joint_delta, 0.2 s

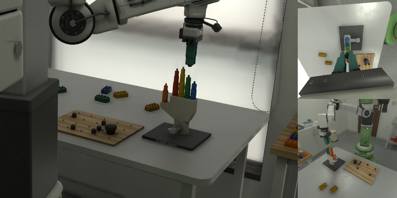R joints 70 106 -101 97 105 -78 -54, 823 -288 287, 0 0 -100, -98 21 0, 14. Torso joints 413. Base. Camera -857 -366 651, 95 12 -29, 15 -99 6

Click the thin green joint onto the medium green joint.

R499488492502486508504486 B500500500
